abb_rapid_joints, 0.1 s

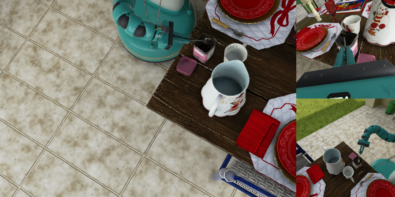R joints -15 11 -31 21 11 -35 115, 356 427 135, -42 80 -43, 89 46 0, 7. Torso joints 558. Camera 933 729 1488, -19 -22 -96, -51 85 -9
MoveAbsJ [-15.2,10.8,-31.0,20.8,11.3,-35.4,114.7], vmax, fine, tool0;
g_MoveTo 7.3;
Set_torso [557.6];

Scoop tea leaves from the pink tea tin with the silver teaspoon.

MoveAbsJ [-22.3,8.0,-30.8,24.9,9.4,-35.6,114.6], vmax, fine, tool0;
g_MoveTo 0.3;
Set_torso [559.0];
